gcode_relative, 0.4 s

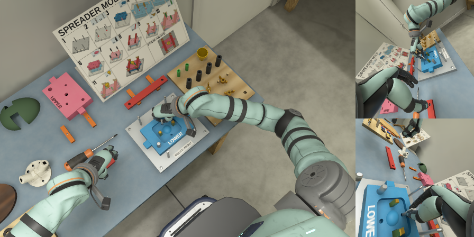R 478 -130 58, 5 4 -100, 77 64 7, 0, tips 12 32 104, 14 46 106, 6 37 56. L 437 86 145, 0 0 -100, -52 85 0, 42, tips 13 -12 105, 18 -67 106, 3 -67 105. Base. Camera 194 33 959, 27 -22 -94, -64 -77 0

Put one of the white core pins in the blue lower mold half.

T1 G91 G1 X-0.1 Y-0.4 Z-5.0 A0.5 B-0.5 C0.2 S0.4
T2 G91 G1 X0.0 Y0.0 Z0.0 A0.0 B0.0 C0.0 S42.9
